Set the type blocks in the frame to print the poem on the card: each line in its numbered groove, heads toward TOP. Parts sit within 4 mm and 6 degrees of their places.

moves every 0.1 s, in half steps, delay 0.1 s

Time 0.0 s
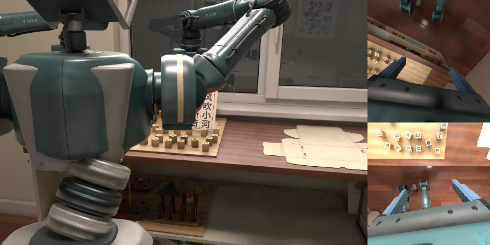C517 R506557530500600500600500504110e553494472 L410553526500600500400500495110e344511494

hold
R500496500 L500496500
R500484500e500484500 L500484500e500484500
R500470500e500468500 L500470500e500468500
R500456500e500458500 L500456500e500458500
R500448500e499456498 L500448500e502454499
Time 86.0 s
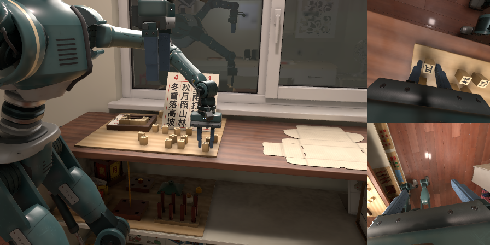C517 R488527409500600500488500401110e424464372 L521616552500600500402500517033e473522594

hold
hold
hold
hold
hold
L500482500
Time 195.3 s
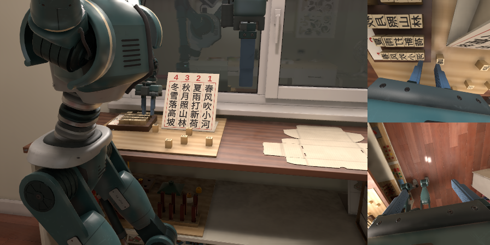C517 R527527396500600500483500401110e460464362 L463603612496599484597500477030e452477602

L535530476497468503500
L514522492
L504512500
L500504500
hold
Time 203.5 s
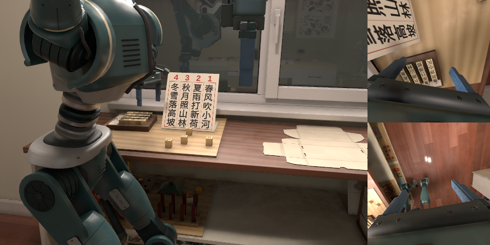C517 R526527396500600500483500401110e460464363 L464588614499600501441500419110e438467592

L580472438
L561480455
L540486471
L520494487
hold
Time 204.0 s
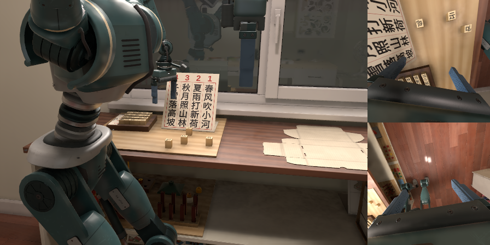C517 R526527396500600500483500401110e460464362 L480582601499600501441500419110e452459589

hold
hold
hold
hold
hold
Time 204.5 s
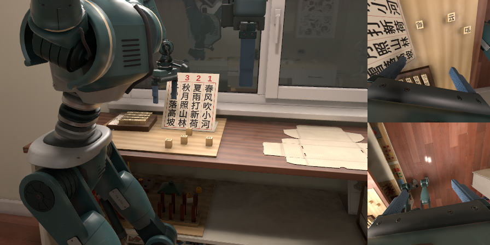C517 R526527396500600500483500401110e460464362 L480582601499600501441500419110e452459589

hold
hold
hold
hold
hold
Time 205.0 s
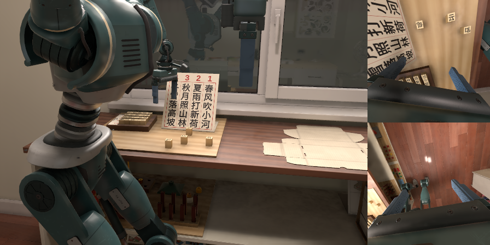C517 R526527396500600500483500401110e460464362 L480582601499600501441500419110e452459589

done
